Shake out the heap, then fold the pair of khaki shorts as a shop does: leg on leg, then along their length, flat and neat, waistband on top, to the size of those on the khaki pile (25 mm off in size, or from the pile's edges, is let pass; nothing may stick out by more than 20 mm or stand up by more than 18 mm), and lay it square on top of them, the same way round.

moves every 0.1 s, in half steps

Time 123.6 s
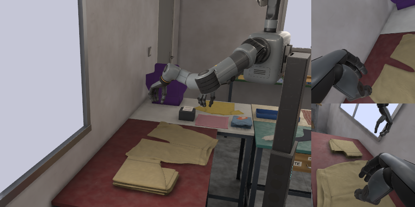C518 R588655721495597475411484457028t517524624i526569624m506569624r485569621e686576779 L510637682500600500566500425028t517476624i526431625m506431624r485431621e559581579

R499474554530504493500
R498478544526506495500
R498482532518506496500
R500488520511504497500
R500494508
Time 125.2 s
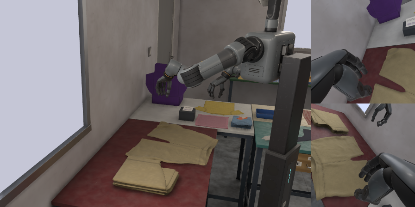C518 R610649750500600500402500482028t517524624i526569624m506569624r485569621e717571770 L522637718500600500546500411028t517476624i526431625m506431624r485431621e544581606

B500500433
B500500440
R499500499 B500500451
B500500465
L497500497 B500500480
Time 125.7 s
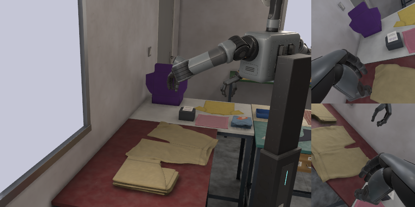C518 R631649758500600500400500503028t517524624i526569624m506569624r485569621e740572755 L538637745500600500526500404028t517476624i526431625m506431624r485431621e536581631

hold
R496498496 L496500496
hold
R497500500
hold
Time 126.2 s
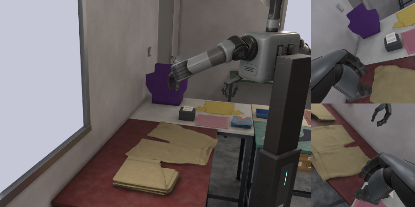C518 R631649758500600500400500504028t517524624i526569624m506569624r485569621e741572754 L538637746500600500525500403028t517476624i526431625m506431624r485431621e536581632

hold
hold
hold
hold
R486490488500484500500t500496500i500504500m500505500r500504500 L494496525500504500500t500504500i500496500m500496500r500495500
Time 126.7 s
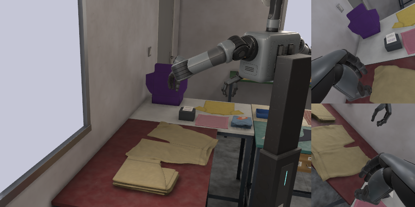C518 R631649758500600500400500504028t517524624i526569624m506569624r485569621e741572754 L539637746500600500525500403028t517476624i526431625m506431624r485431621e536581632

R476482478500470500500t500490500i501510500m500510500r499510500 L488494554500506500500t500510500i501490500m500490500r499490500
R472482477500464500500t500485500i501515500m500515500r499515500 L483494566500508500500t500514500i501485500m500485500r499486500
R471484478500464500500 L483496566500508500500t500517500i502483500m500483500r499484500
R469482477500464500500 L485494565500508500500r499488500
R472480474499464499500 L486494561500508500500
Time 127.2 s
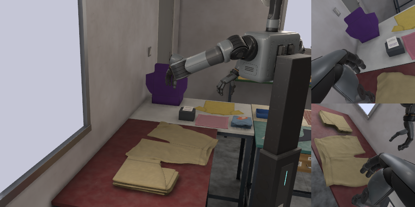C518 R624645752500600501404500472058t517510624i527584624m506584624r484585621e732568762 L535635763500600499518499402066t517494624i527412625m506412625r484412622e536582648

R472480474499464499500 L486492558501508501500
R472480474500466500500 L485492559503508500500
R471480475500466500500 L485492562503508500500
R472482477500464500500 L486494563501506501500
R472480477500464500500 L485494565501506501500
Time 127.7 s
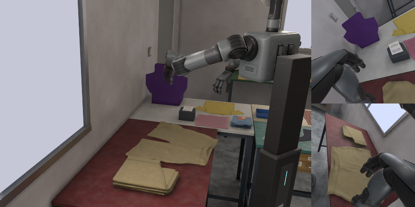C518 R616639745500600501419500442059t517509624i527585624m506585624r484585621e720567768 L531634779500600500510500401070t517497624i528410625m506410624r484410621e539581665

R471480475500466500500 L485494562500508500500
R471480475500466500500 L486492561500508500500
R472480474499464499500 L485492562501508501500
R472480474499464499500 L483494563501508501500
R475482477500468500500e448498509 L485494559501506501500
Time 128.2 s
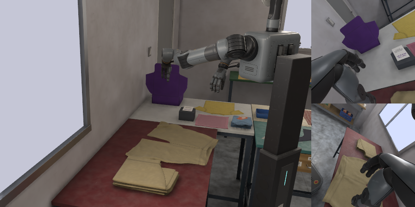C518 R608634738500600500443500418059t517509624i527585624m506585624r484585621e706568772 L527632797501600500502500400070t517497624i528410625m506410624r484410621e549576686

R485490487500480500500 L491496537501504501500
R496496496 L497498511
hold
hold
hold
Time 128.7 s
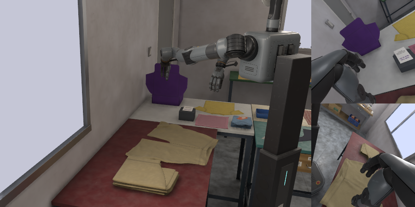C518 R607632737500600500450500413059t517509624i527585624m506585624r484585621e702568772 L527631801500600500500500400070t517497624i528410625m506410624r484410621e554573693

hold
R500502503 L497502500
R500504503 L497502500
hold
hold
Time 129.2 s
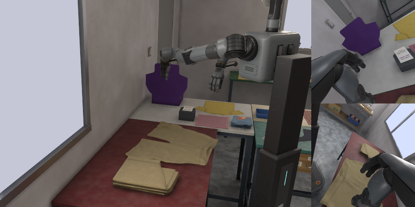C518 R606633737500600500450500413059t517509624i527585624m506585624r484585621e702568772 L526632801500600500500500400070t517497624i528410625m506410624r484410621e554573693

hold
R499502499 L500502500
R500508500e500506500 L500508500e499504501
R500516500e500514500 L500516500e497512500
R500522500e500524500 L500522500e499524499
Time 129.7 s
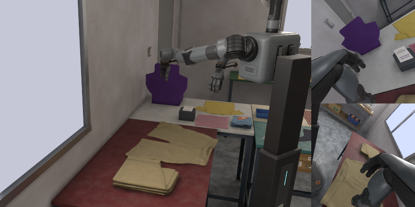C518 R606635737500600500450500413059t517509624i527585624m506585624r484585621e702570772 L526634801500600500500500400070t517497624i528410625m506410624r484410621e554574693

R500530500e500532500 L500530500e500532500
R500538500e500538500 L500538500e501536501
R500546500e500542500 L500544500e503540503
R500546500e500542500 L501546501e503540503
R500544500e500542500 L500544500e501542501
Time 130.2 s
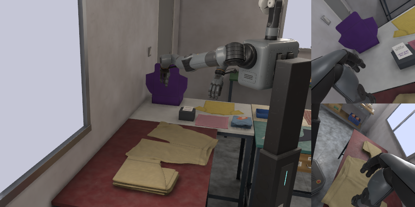C518 R606645737500600500450500413059t517509624i527585624m506585624r484585621e702580772 L526643801500600500500500400070t517497624i528410625m506410624r484410621e554584694

R500542500e500540500 L500542500e501542501
R500540500e500540500 L500542497e500540500
R500536500e500538500 L499536499e500538500
R500536500e500538500 L500536500e500538500
R500538500e501538501 L500538500e500538500
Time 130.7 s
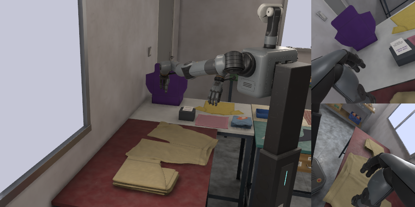C518 R606656737500600500450500413059t517509624i527585624m506585624r484585621e702591772 L526655801500600500500500400070t517497624i528410625m506410624r484410621e554595694

R500538500e501538501 L500538500e499538499
R500538500e500540500 L500538500e500540500
R500538500e501540499 L500538500e500540500
R500538500e501538501 L501538499e499540499
R500540500e500540500 L500540500e500540500
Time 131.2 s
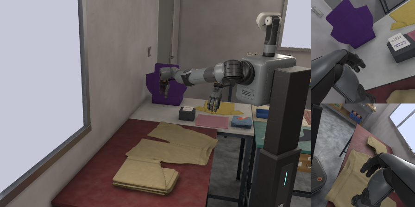C518 R606668737500600500450500413059t517509624i527585624m506585624r484585621e702602772 L526667801500600500500500400070t517497624i528410625m506410624r484410621e554606694

R501542499e500542500 L500542500e500540500
R501542499e501542499 L500542500e500542500
R500540500e500540500 L500538500e500542500
R500540500e500540500 L501540499e500542500
R500540500e500540500 L500538500e500538500
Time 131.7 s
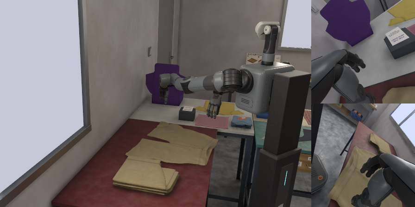C518 R606678737500600500450500413059t517509624i527585624m506585624r484585621e702613772 L526677801500600500500500400070t517497624i528410625m506410624r484410621e554617694

R500540500e500540500 L500540500e500540500
R500540500e500540500 L500540500e500542500
R500540500e500542500 L500542500e500542500
R500538500e500542500 L500540500e499540499
R501540499e500542500 L500540500e499542499
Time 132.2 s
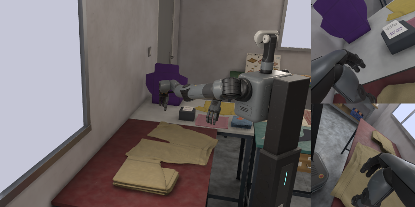C518 R606691737500600500450500413059t517509624i527585624m506585624r484585621e702625772 L526690801500600500500500400070t517497624i528410625m506410624r484410621e554629694

R501544499e500542500 L500542500e500544500
R500544500e500544500 L500544500e500544500
R500544500e500546500 L500544500e500544500
R500542500e500544500 L500542500e499544499
R500538500e500542500 L501538499e497544497
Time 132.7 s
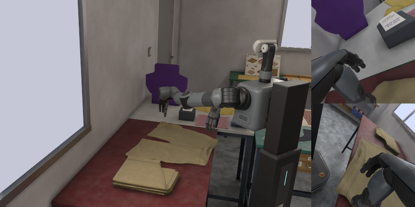C518 R606702737500600500450500413059t517509624i527585624m506585624r484585621e702637772 L526700801500600500500500400070t517497624i528410625m506410624r484410621e554641694

R500530500e501536501 L500530497e496540496
R501522499e501526501 L499522499e497528497
R500514500 L500512500e499516501
L501504501e501504501
R500502497
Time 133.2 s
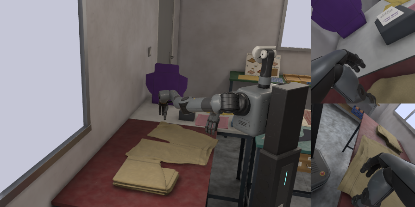C518 R606708737500600500450500413059t517509624i527585624m506585624r484585621e702643772 L526707801500600500500500400070t517497624i528410625m506410624r484410621e554647693

hold
hold
hold
R501502501500498500500t500501500i500499500m500499500r500499500 L520504492500506500500t500496500i500505500m500505500r500504500
R503502500499496501500 L540506484500510500500
